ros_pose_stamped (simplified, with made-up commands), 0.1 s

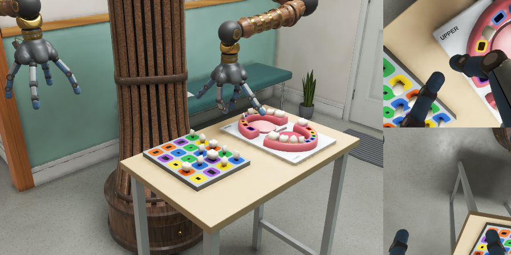R 557 -377 231, 0 0 -100, 0 100 0, 195, tips 0 -110 179, 109 0 179, 0 109 179, -109 0 179. L 511 267 108, 0 1 -100, -69 73 1, 17, tips 0 18 178, 143 0 160, 0 -18 178, -145 0 159. Base. Camera 1859 -44 689, -89 11 -43, 13 99 -2
right_pose: {position: {x: 0.5567, y: -0.3771, z: 0.2315}, orientation: {x: 0.000, y: -1.000, z: 0.000, w: 0.001}}
right_gripper: {position: 0.1954}
right_thumb: {thumb_x: 0.0000, thumb_y: -0.1096, thumb_z: 0.1789}
right_index: {index_x: 0.1094, index_y: 0.0000, index_z: 0.1790}
right_middle: {middle_x: 0.0000, middle_y: 0.1094, middle_z: 0.1790}
right_ring: {ring_x: -0.1094, ring_y: 0.0000, ring_z: 0.1790}
left_pose: {position: {x: 0.5105, y: 0.2669, z: 0.1083}, orientation: {x: -0.370, y: 0.929, z: 0.003, w: 0.000}}
left_gripper: {position: 0.0167}
left_thumb: {thumb_x: 0.0000, thumb_y: 0.0181, thumb_z: 0.1785}
left_index: {index_x: 0.1430, index_y: 0.0000, index_z: 0.1603}
left_middle: {middle_x: 0.0003, middle_y: -0.0182, middle_z: 0.1784}
left_ring: {ring_x: -0.1448, ring_y: 0.0000, ring_z: 0.1587}
base: {forward: 0.0000, left: 0.0000, turn_left: 0.000}

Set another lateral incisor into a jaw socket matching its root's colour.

right_pose: {position: {x: 0.5566, y: -0.3772, z: 0.2313}, orientation: {x: 0.000, y: -1.000, z: 0.000, w: 0.001}}
left_pose: {position: {x: 0.5237, y: 0.2225, z: 0.1075}, orientation: {x: -0.345, y: 0.939, z: 0.000, w: -0.003}}
left_gripper: {position: 0.0179}
left_thumb: {thumb_x: 0.0000, thumb_y: 0.0185, thumb_z: 0.1790}
left_index: {index_x: 0.1456, index_y: 0.0000, index_z: 0.1579}
left_middle: {middle_x: 0.0002, middle_y: -0.0191, middle_z: 0.1788}
left_ring: {ring_x: -0.1464, ring_y: 0.0000, ring_z: 0.1576}
base: {forward: 0.0001, left: 0.0000, turn_left: 0.000}
